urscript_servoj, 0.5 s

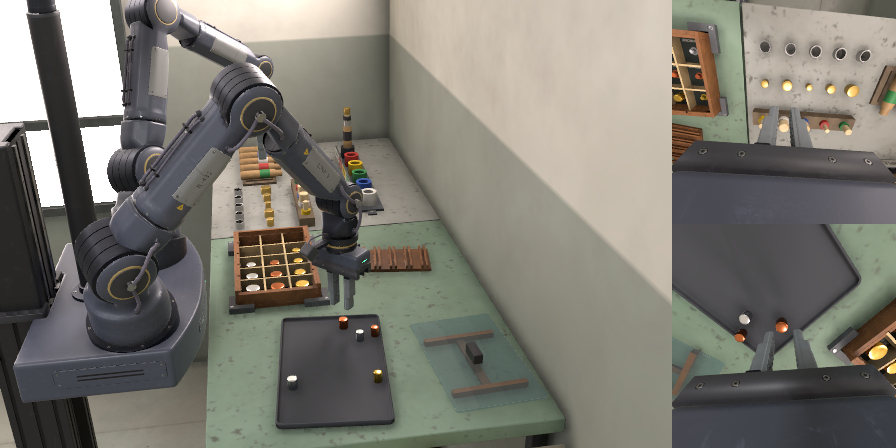R joints -24 48 -4 100 -24 41 -5, 449 -46 66, 0 0 -100, -71 71 0, 24. L joints 43 11 0 97 -17 58 -36, 324 517 185, 0 0 -100, 0 100 0, 14. Torso joints 577. Base. Camera 291 -1314 840, 11 90 -43, 99 -13 -3
servoj([-0.4199, 0.8448, -0.0729, 1.7489, -0.4126, 0.7214, -0.0843]) # right
rq_move(200) # right
servoj([0.7579, 0.1979, -0.0066, 1.6977, -0.2945, 1.0168, -0.6361]) # left
rq_move(222) # left
set_torso([0.577])
set_base([0.000, 0.000, 0.0000])

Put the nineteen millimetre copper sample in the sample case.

servoj([-0.4087, 0.8715, -0.0839, 1.7536, -0.4232, 0.6852, -0.0846]) # right
set_base([0.000, 0.000, -0.0001])
